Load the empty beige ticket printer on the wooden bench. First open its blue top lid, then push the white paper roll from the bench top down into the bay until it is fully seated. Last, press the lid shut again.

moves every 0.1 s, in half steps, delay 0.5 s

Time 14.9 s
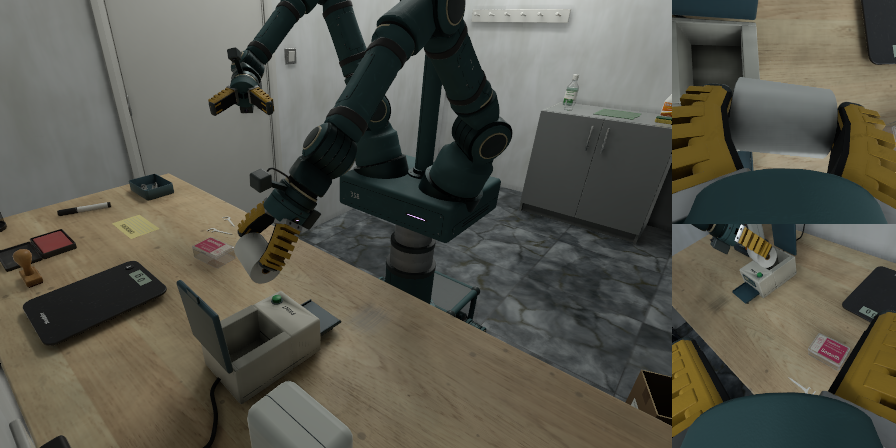C528 R444549486508536407400500491087e492480575 L470585389441576472443485581065e543498456

hold
L499500502
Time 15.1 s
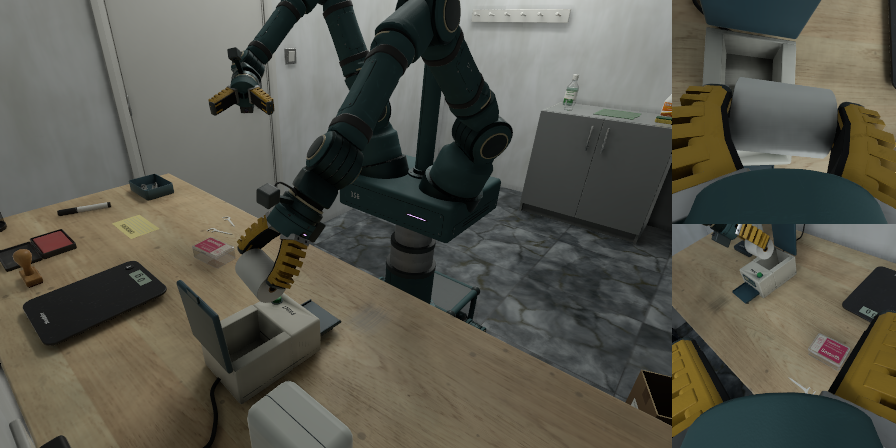C528 R444549486508536407400500491087e492480575 L473587379443576467435484574065e541501453

hold
hold
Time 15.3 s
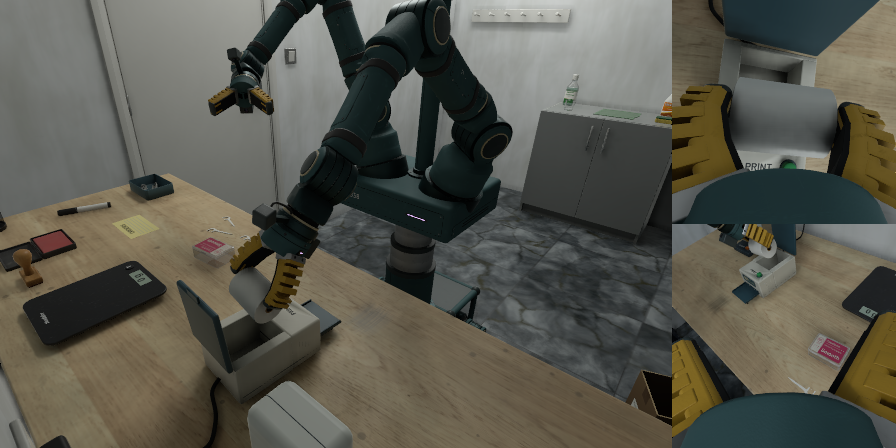C528 R444549486508536407400500491087e492480575 L471591373445576465431483570065e537506450

hold
L497508496500502500500
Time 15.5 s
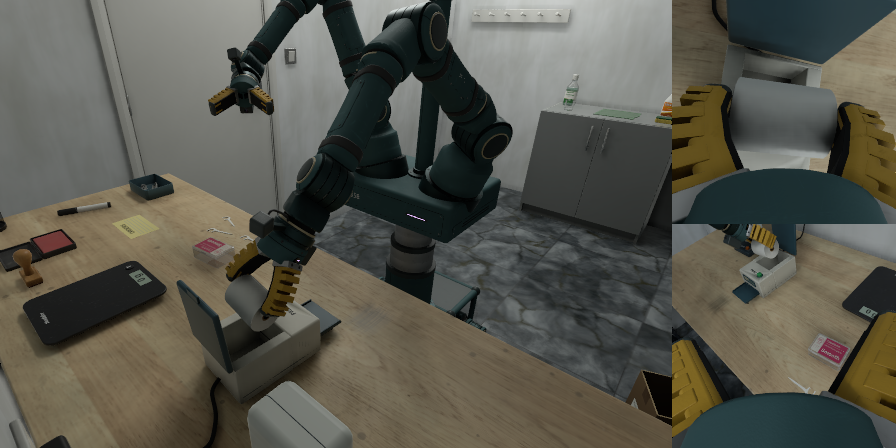C528 R444549486508536407400500491087e492481575 L471593371446575463430483569065e535509449

L493516492500504500500
L491524491
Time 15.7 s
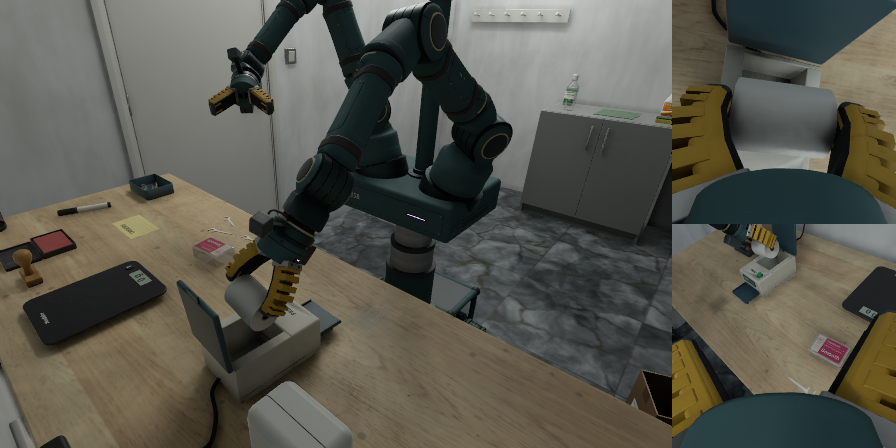C528 R444549486508536407400500491087e492480575 L470593372445575463430483569065e535509449

L494522494e490518493
L500518496
L506510494
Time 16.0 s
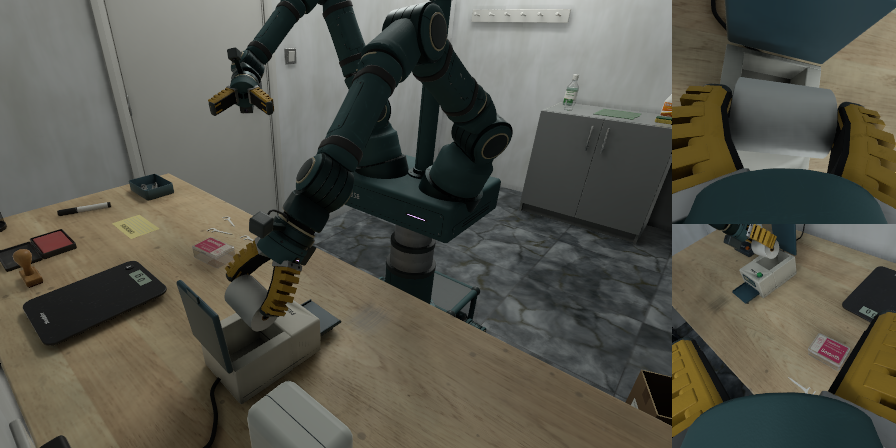C528 R444549486508536407400500491087e492480575 L470593372445575463430483569065e535509449

L507504490
L506504492
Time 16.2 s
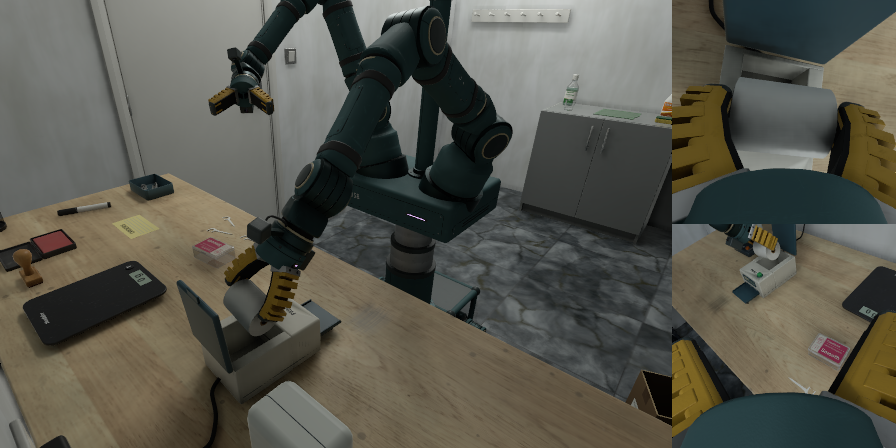C528 R444549486508536407400500491087e492480575 L470595371445576464431483570065e534510448

L501504498494500494500
L499508502487500486500
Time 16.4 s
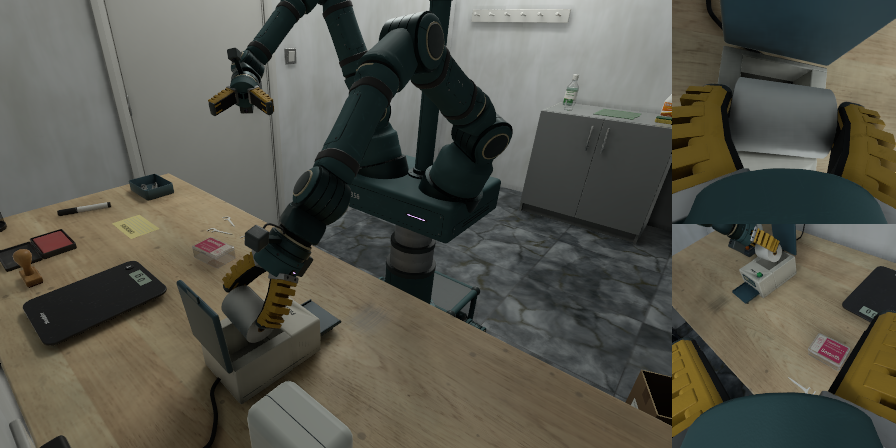C528 R444549486508536407400500491087e492481575 L469598370445576464431483570065e534512447

L497512505483500484500
L498516504483500484500
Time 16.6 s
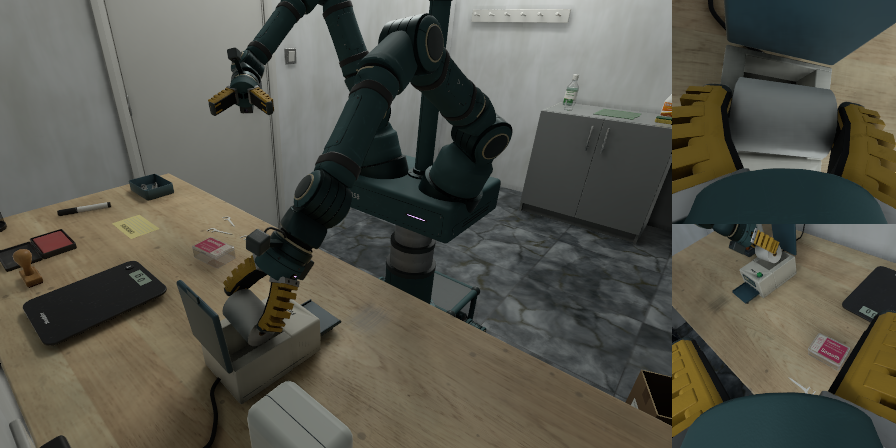C528 R444549486508536407400500491087e492481575 L470598370445575464431483570065e533513446

L499520502488500489500
L499524502493500492500
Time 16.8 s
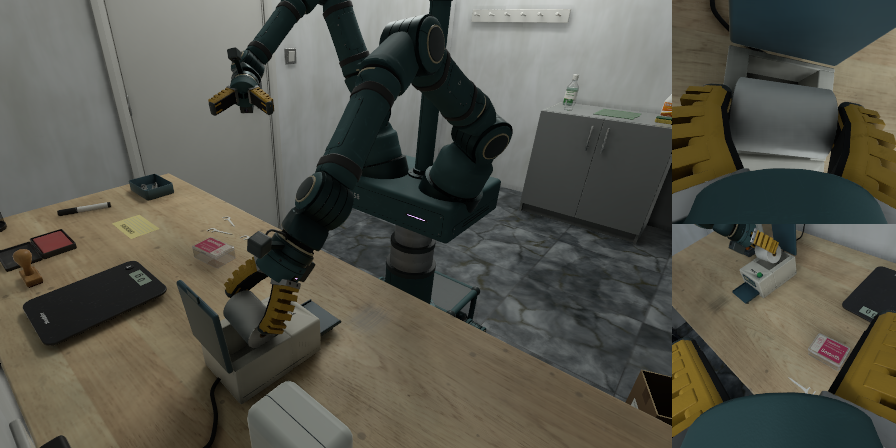C528 R444549486508536407400500491087e492481575 L470599369445575464431483570065e534514445

L500526500
L500524500498500499510
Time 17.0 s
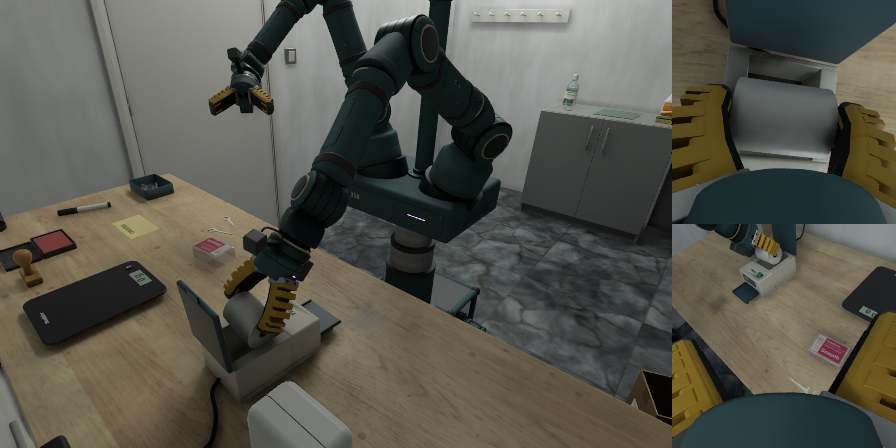C528 R444549486508536407400500491087e492481575 L469599370449576461430490571065e532514447

L500516500
L500508500
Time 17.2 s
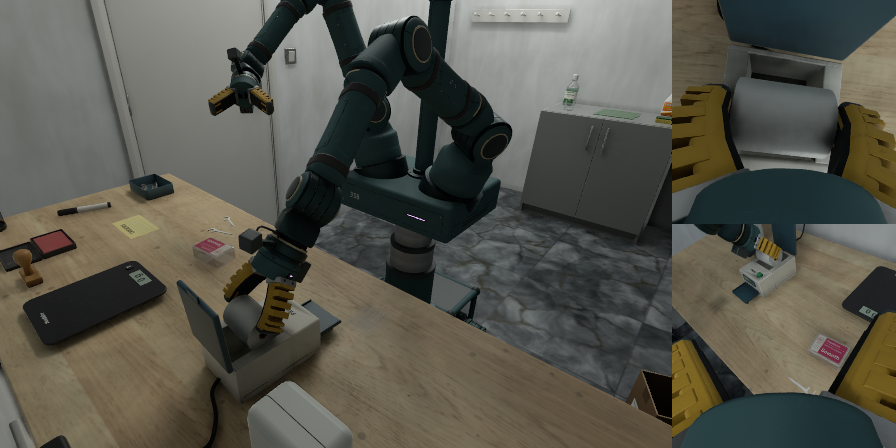C528 R444549486508536407400500491087e492481575 L469601370453576456430497571065e529514450

L500502500
hold
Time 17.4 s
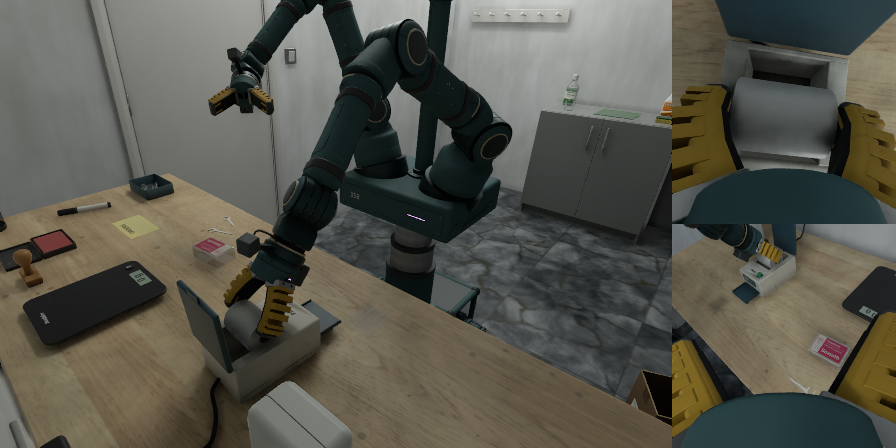C528 R444549486508536407400500491087e492481575 L469604371454577455430500571065e527516450

hold
hold
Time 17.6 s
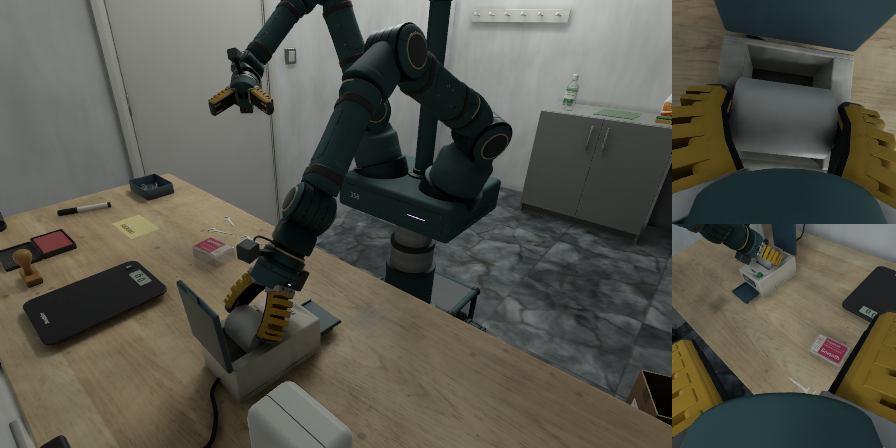C528 R444549486508536407400500491087e492481575 L469606371454577455430500571065e527517449

hold
hold
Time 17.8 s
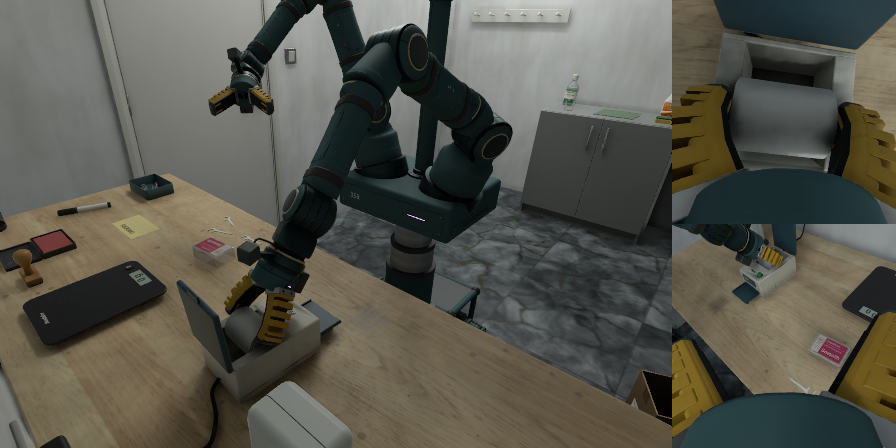C528 R444549486508536407400500491087e492481575 L469606370454576454430500571072e528517449

L501490503504500497484
L504480505506500494460
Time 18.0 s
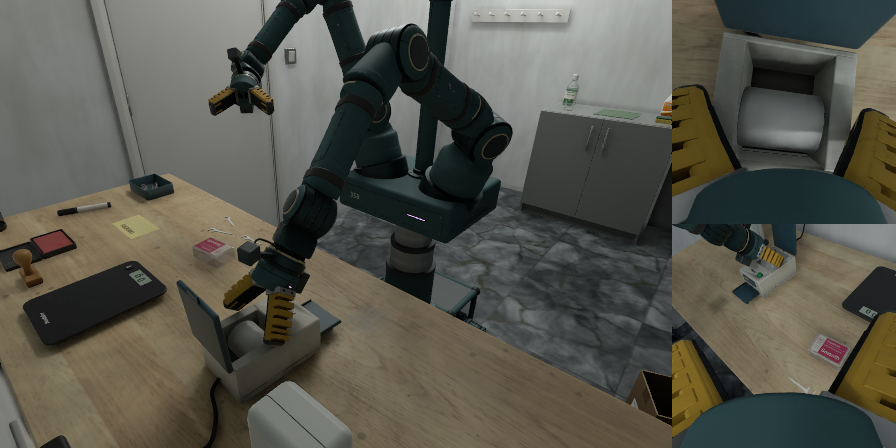C528 R444549486508536407400500491087e492481575 L469607371454576454430500571080e528517448

L504480509506502492460
L505492507506500492460
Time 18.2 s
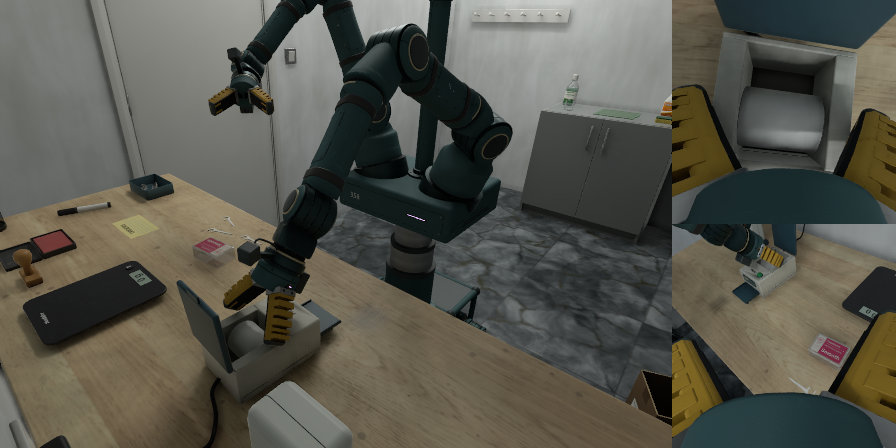C528 R444549486508536407400500491087e492481575 L469607371454576455430500571080e528517448

L505500503
L502502501503500499460
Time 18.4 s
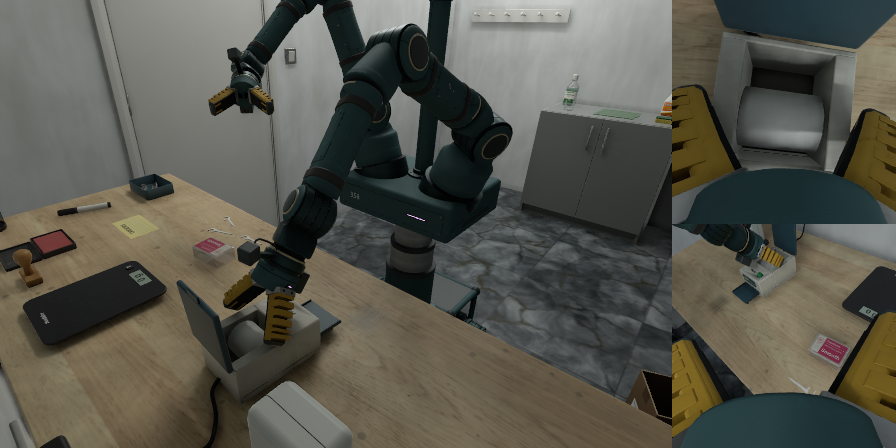C528 R444549486508536407400500491087e492481575 L469607371454577455430500571080e528517448

L501498498500500500475
L500498500500500500460
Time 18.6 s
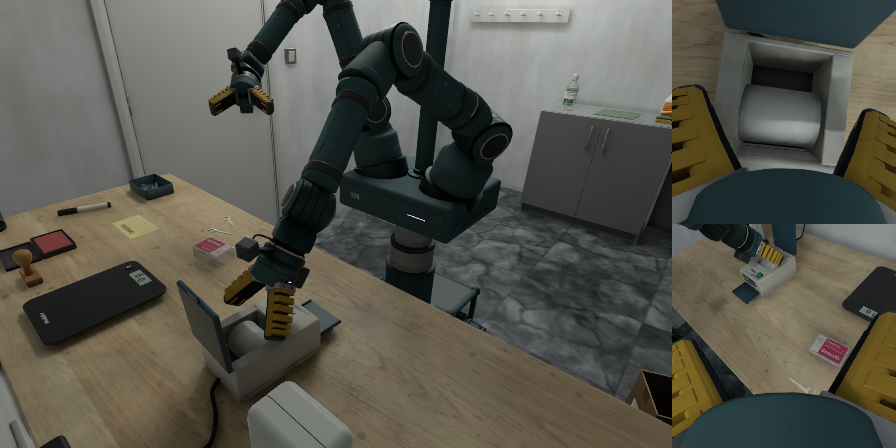C528 R444549486508536407400500491087e492481575 L469604371456579457430500571080e525517452

L500500500500500500460
L500500500500500500460
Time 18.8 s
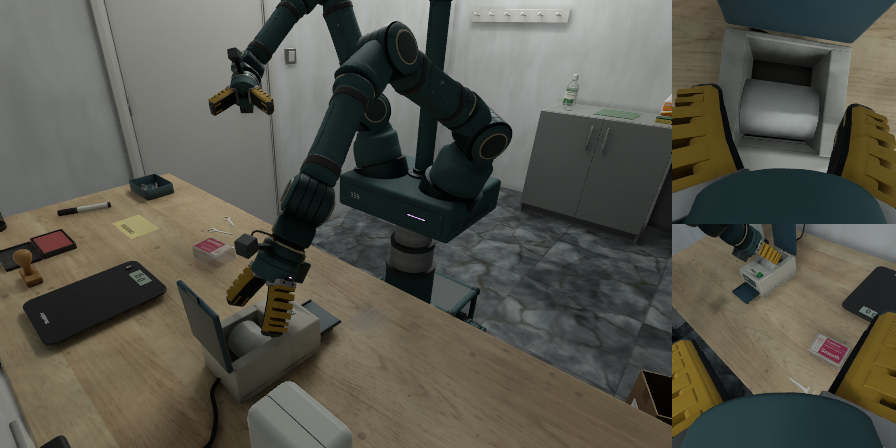C528 R444549486508536407400500491087e492481575 L470604372458581458430500571060e524517454

L501500498500500500466
L500500500
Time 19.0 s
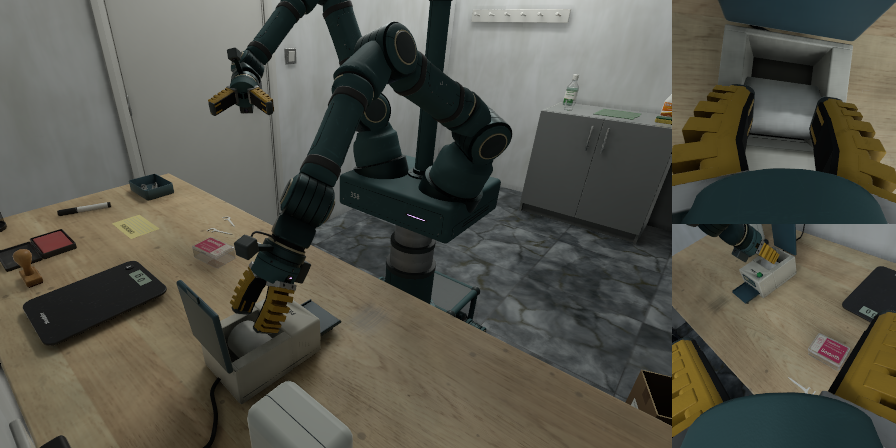C528 R444549486508536407400500491087e492481575 L470604372458581459430500571042e523518454

hold
L500502500
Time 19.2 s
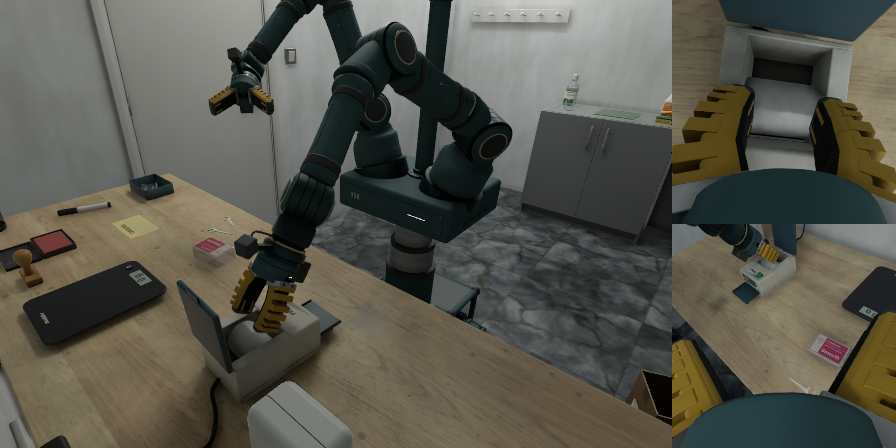C528 R444549486508536407400500491087e492481575 L470604372458581459430500571041e523518455

L500510500
L500518500
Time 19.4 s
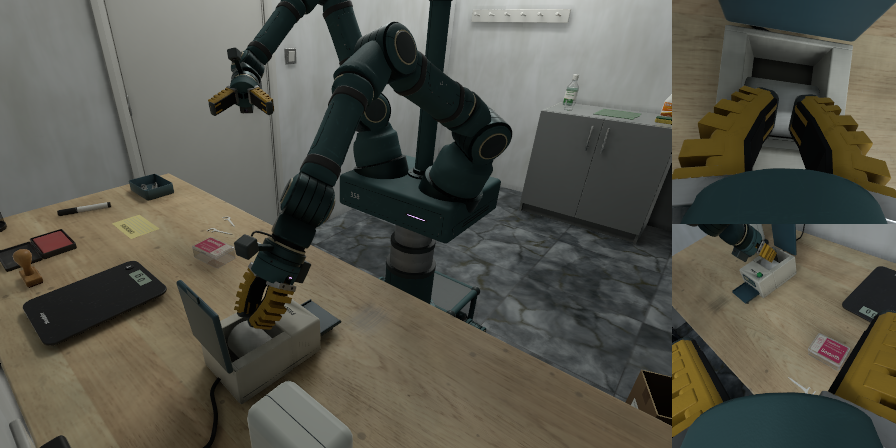C528 R444549486508536407400500491087e492481575 L470604372458581459430500571000e523518454

L500522500
L500520500
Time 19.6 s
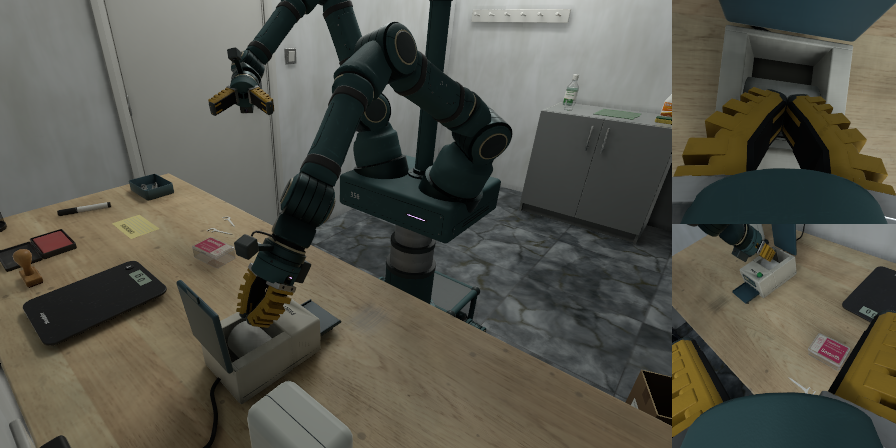C528 R444549486508536407400500491087e492481575 L470604372458581459430500571000e523518454

L500516500
L500514500
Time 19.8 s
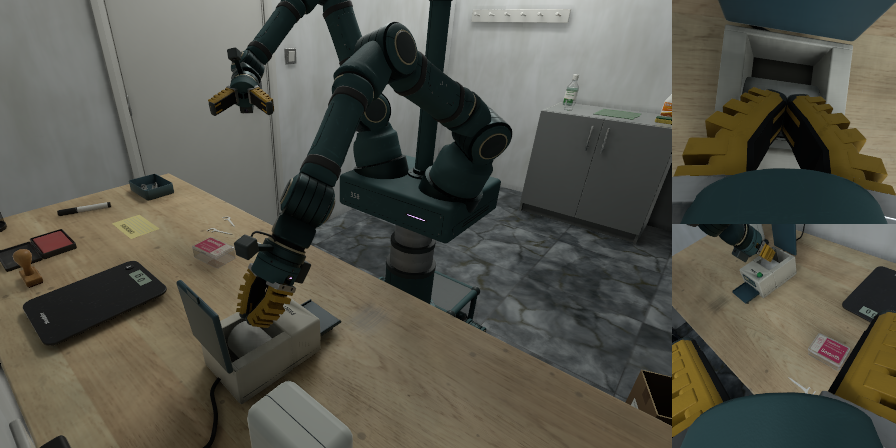C528 R444549486508536407400500491087e492481575 L470604372458581459430500571000e523518454

L500510500
L500510500
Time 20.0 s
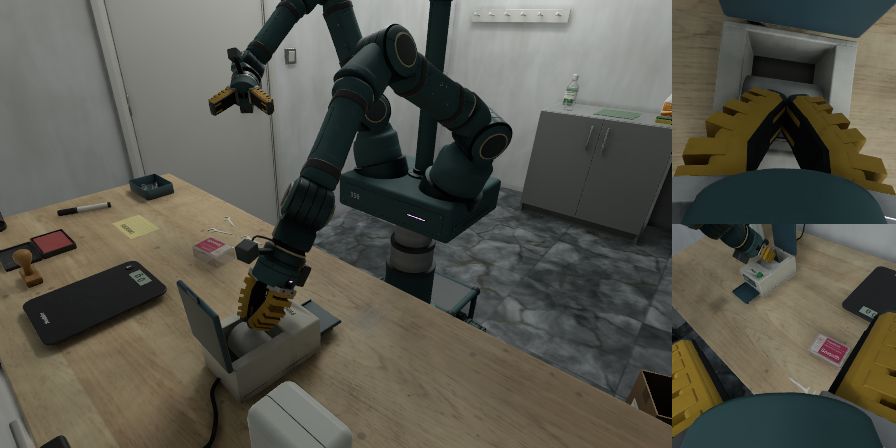C528 R444549486508536407400500491087e492481575 L470606372458581459430500571000e523518454

hold
hold
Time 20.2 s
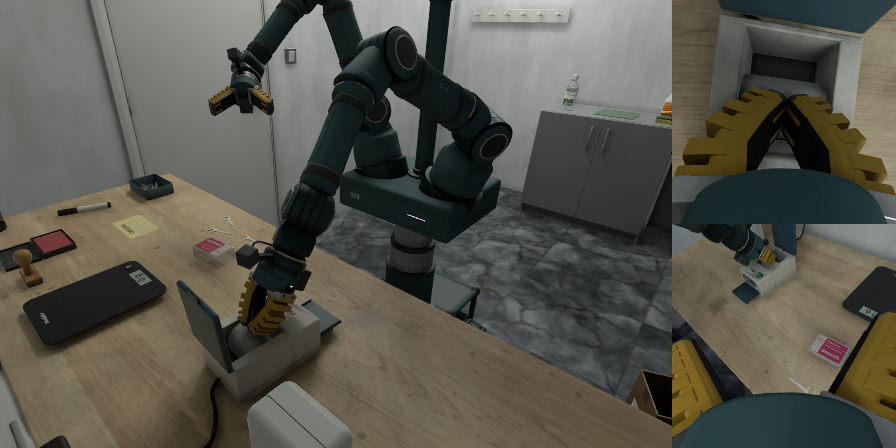C528 R444549486508536407400500491087e492481575 L470608372458581459430500571000e523519453

L496488495495500504500
L491464491490500511500
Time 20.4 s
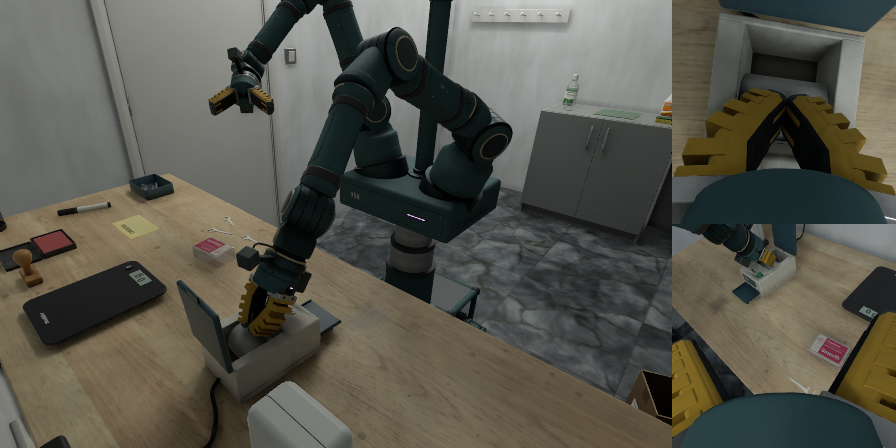C528 R444549487508536407400500491087e492481575 L470608372458581459430500571000e523520452

L487428486484500517500
L485406485480500521500
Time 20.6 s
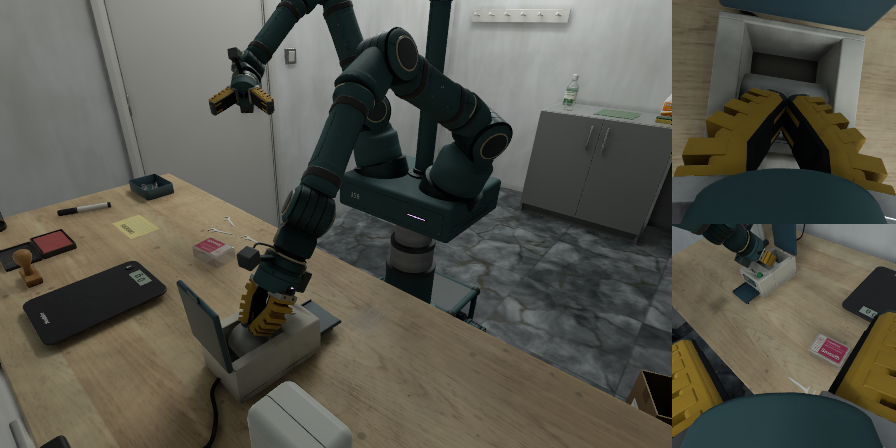C528 R444549487508536407400500491087e492481575 L470608372458581459430500571000e523520452

L482402483480500521500
L480408478481500519500
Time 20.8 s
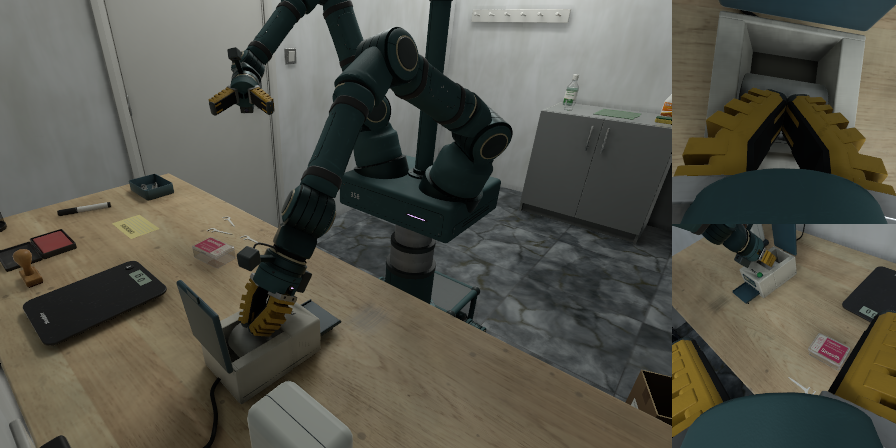C528 R444549487508536407400500491087e492481575 L470608372458581459430500571000e523519452

L468412470481500519500e570492449
L456412454481500519500e532508465
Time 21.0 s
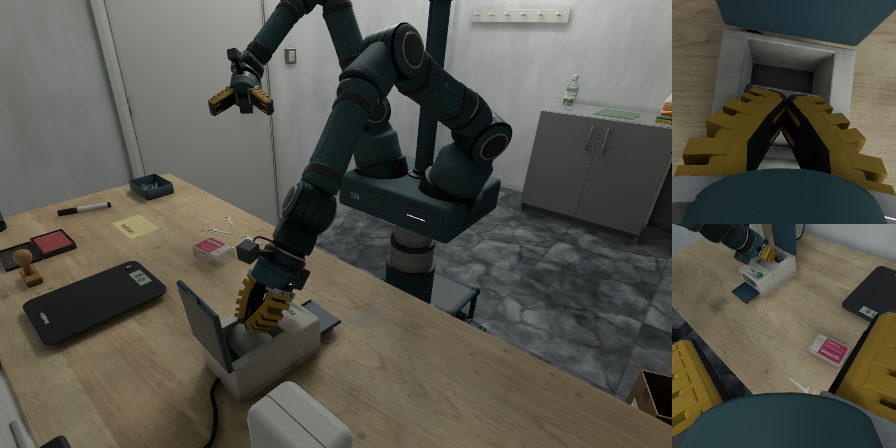C528 R444549486508536407400500491087e492481575 L469604371454577455430500571000e526517451

L451440451485500515500e478522495
L453476457e432532525
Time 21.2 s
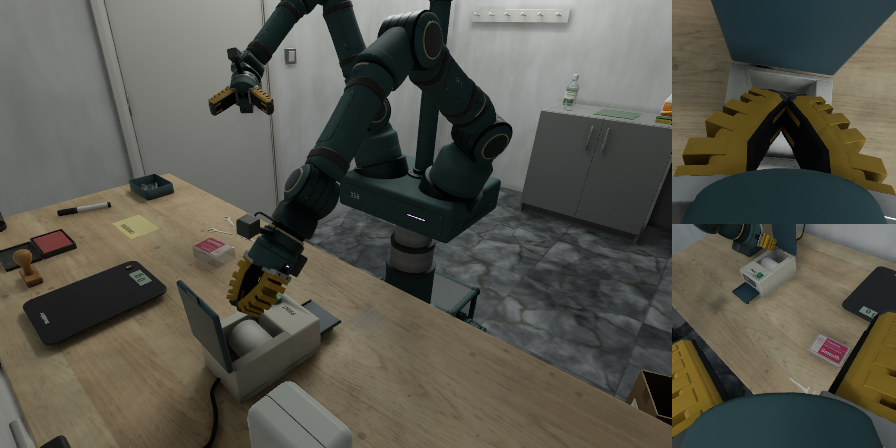C528 R444549487508536407400500491087e492481575 L467594369449569450430500571000e533512448

L455492461e411542539
L460498468e422548531
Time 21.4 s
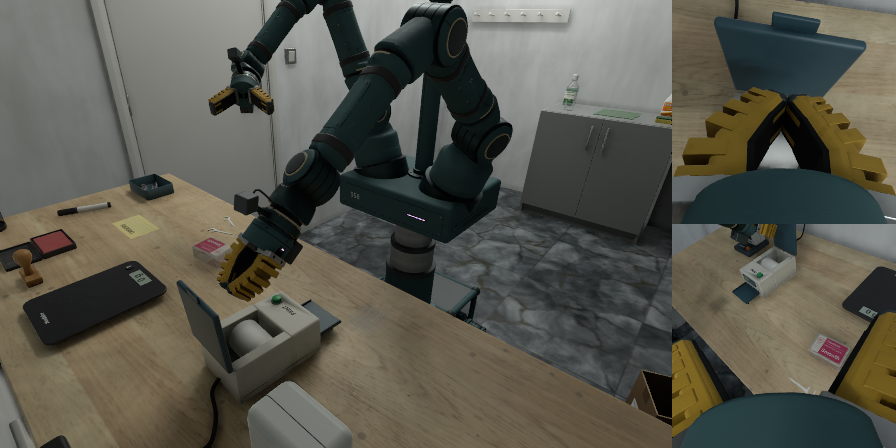C528 R444549486508536407400500491087e492481575 L465585367445563445430500571000e542508443

L468514474e447550510
L483528484e479536493
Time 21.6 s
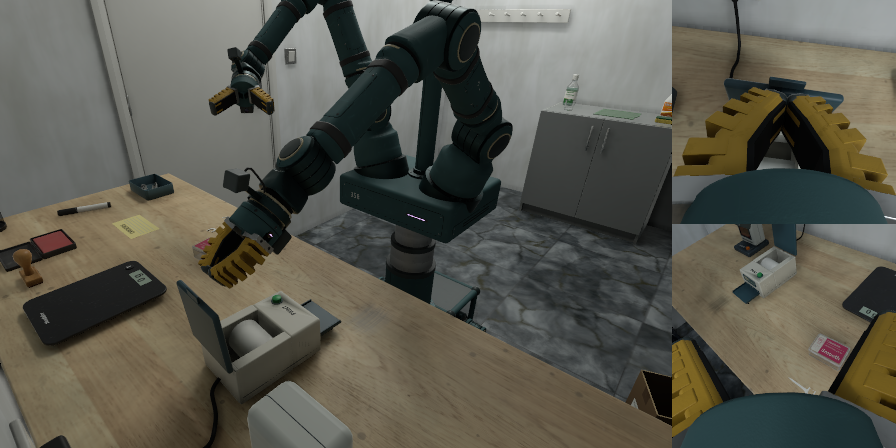C528 R444549486508536407400500491087e492481575 L460576362441555441430500571000e546509439

L502526501499500502500e516504479
L524520519500500500500e554474465
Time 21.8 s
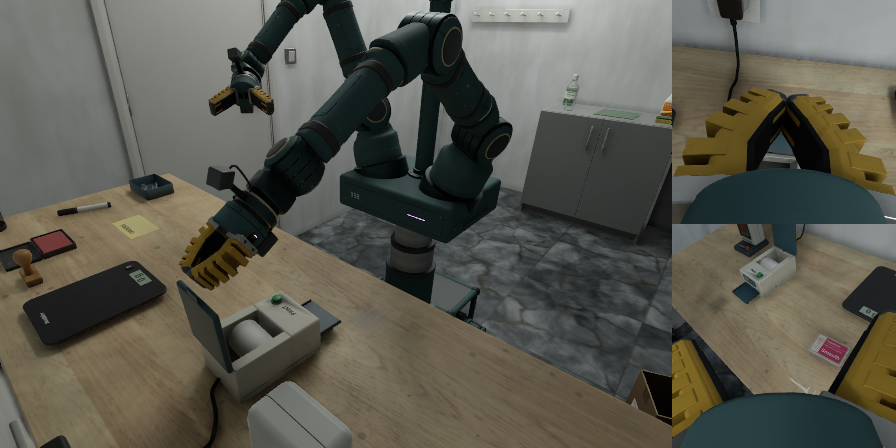C528 R444549486508536407400500491087e492481575 L456575358440553440430500571000e540512441

L544512537503500499500e588456454
L551516549506502494500e580452472
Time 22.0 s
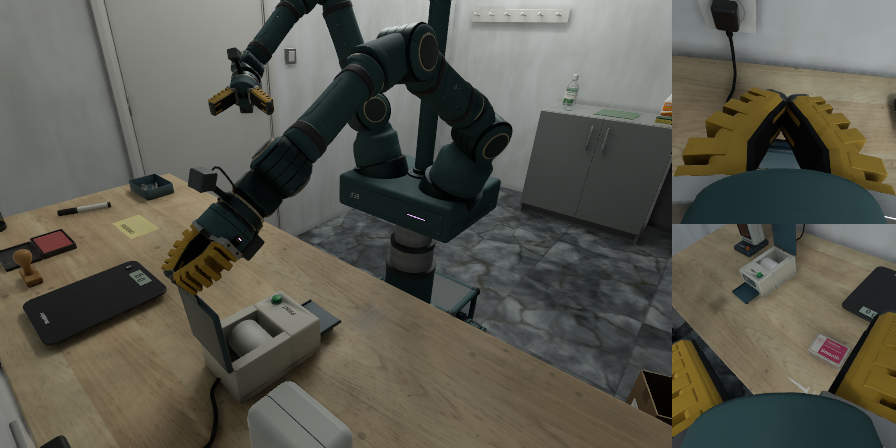C528 R444549486508536407400500491087e492480575 L452575354440553440430500571000e531516445

L552526552512502486500e525454522
L552536557519502481500e472458566
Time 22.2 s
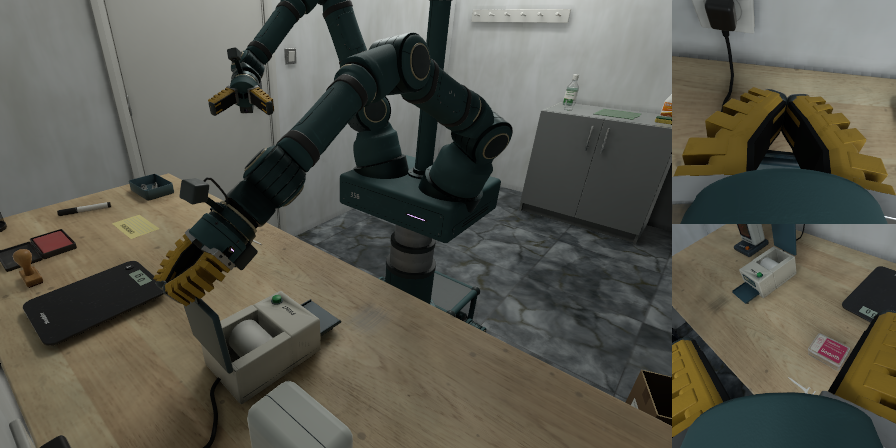C528 R444549486508536407400500491087e492481575 L451578353440553440430500571000e528521445

L550548556524500476500e440476584
L551564549525500475500e429498578
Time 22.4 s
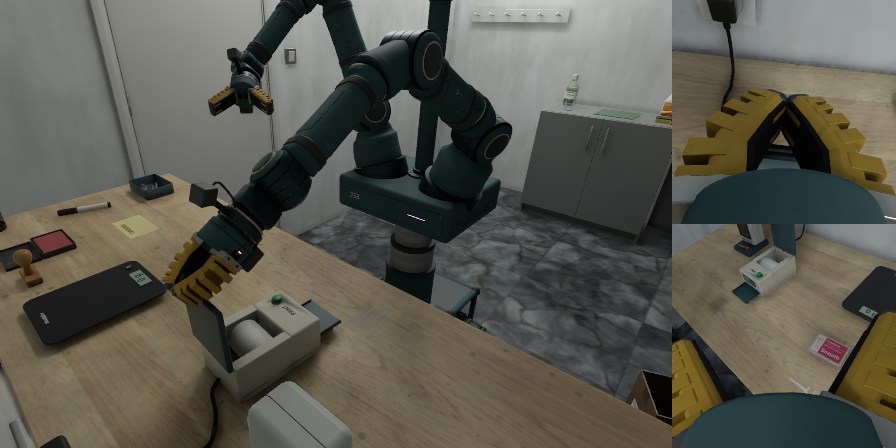C528 R444549487508536407400500491087e492481575 L453579356440553440430500571000e533518442

L544572537522498475500e443514549
L533572527517498482500e462522521
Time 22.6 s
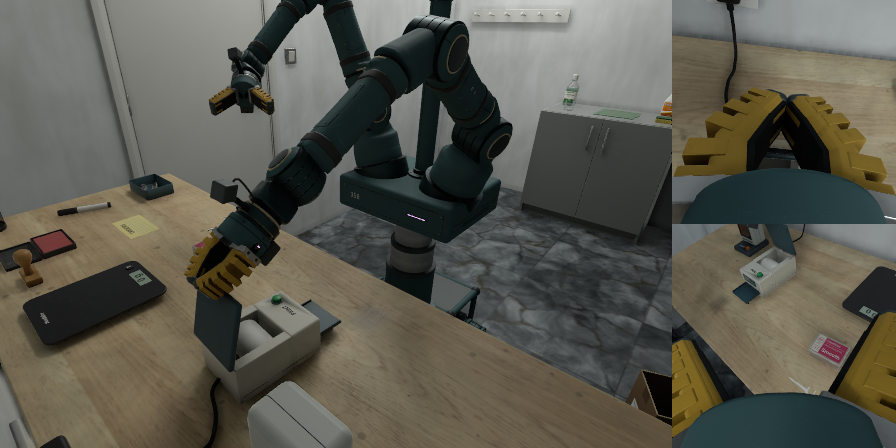C528 R444549486508536407400500491087e492481575 L459580361441556442430500571000e542513438

L520560517510500489500
L511544510505500496500
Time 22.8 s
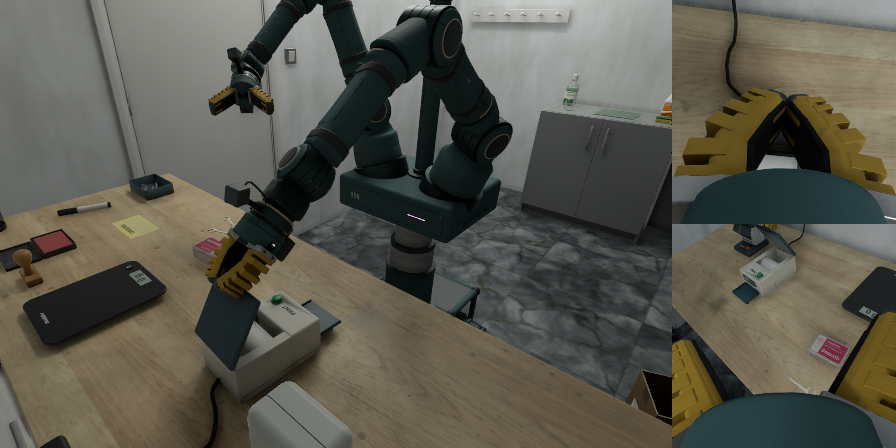C528 R444549486508536407400500491087e492481575 L464584367445564447430500572000e540509444

L504530505
L503524504
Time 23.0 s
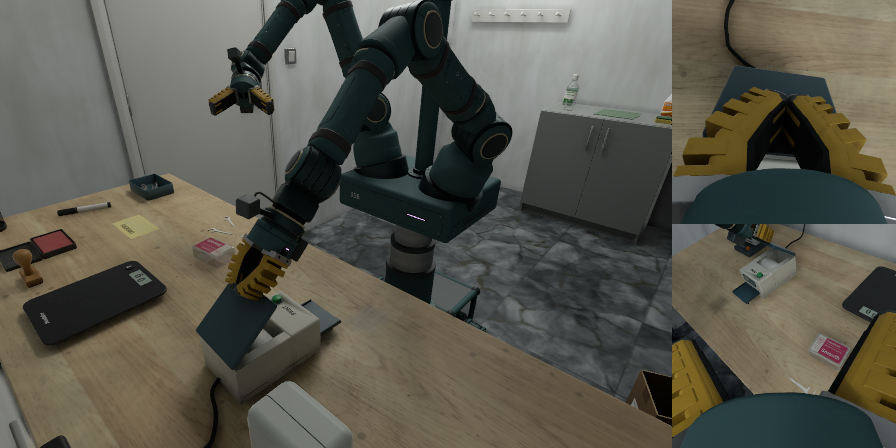C528 R444549486508536407400500491087e492481575 L469591371451573452430500572000e534508452

L502522501
L504526502
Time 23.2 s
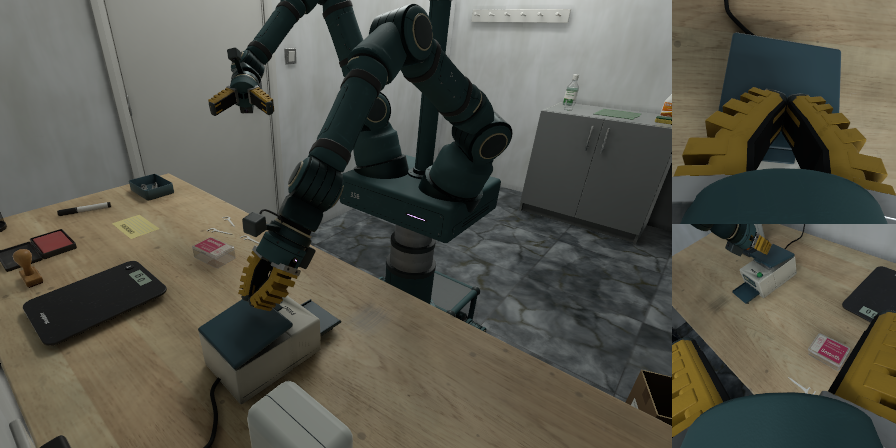C528 R444549486508536407400500491087e492481575 L472598374455578456430500571000e530510454

L502526501
hold
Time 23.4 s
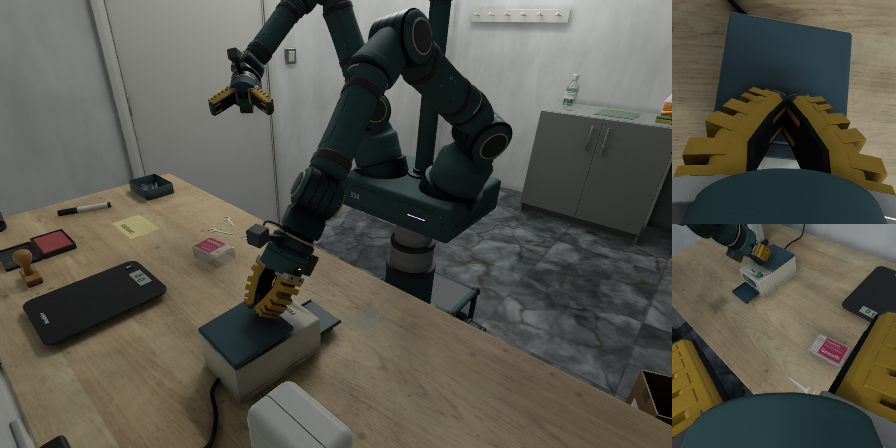C528 R444549486508536407400500491087e492481575 L472602375456579457430500571000e529511453

L502520501
hold
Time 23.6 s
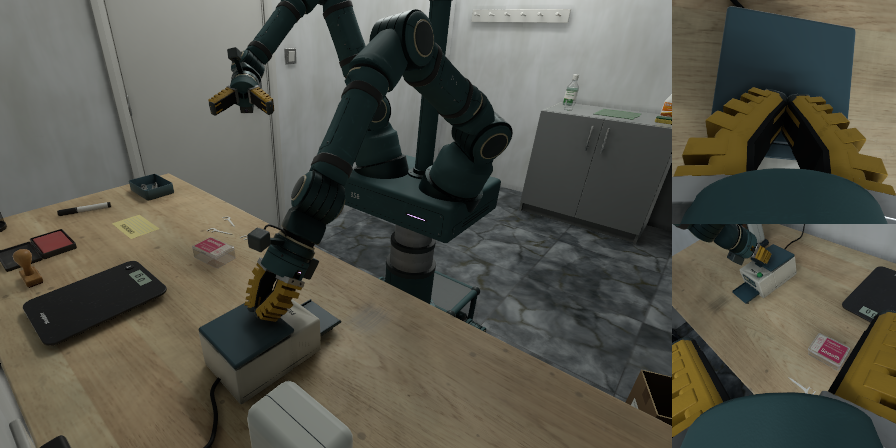C528 R444549487508536407400500491087e492481575 L472603375456578456430500571000e530512451

L504518502501500498510
L508504506502500496505
